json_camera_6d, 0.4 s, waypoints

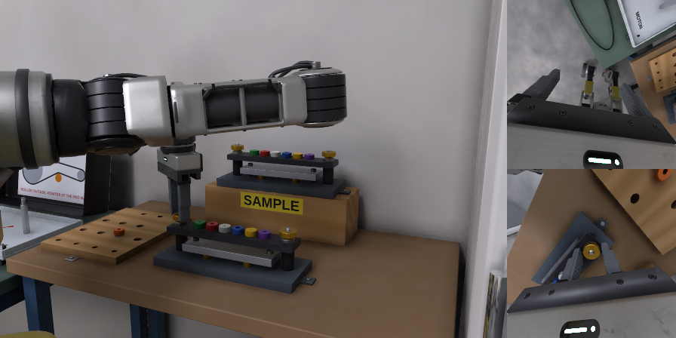R -143 83 896, 0 98 21, -50 -18 85, 36. L -671 -62 796, 0 98 21, 94 -8 35, 110. Base. Camera 347, 0 -98 -21
{"right": {"position": [-0.143, 0.083, 0.896], "rotation": [-0.868, 0.106, -0.484, -0.496, -0.179, 0.850], "gripper": 0.036}, "left": {"position": [-0.671, -0.062, 0.796], "rotation": [-0.355, -0.194, 0.915, 0.935, -0.078, 0.346], "gripper": 0.110}, "base": [0.000, 0.000, 0.000]}

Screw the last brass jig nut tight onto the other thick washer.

{"right": {"position": [-0.143, 0.082, 0.896], "rotation": [-0.820, 0.122, -0.560, -0.573, -0.168, 0.802], "gripper": 0.000}, "left": {"position": [-0.671, -0.062, 0.796], "rotation": [-0.355, -0.194, 0.915, 0.935, -0.077, 0.346], "gripper": 0.110}, "base": [0.000, 0.000, 0.000]}
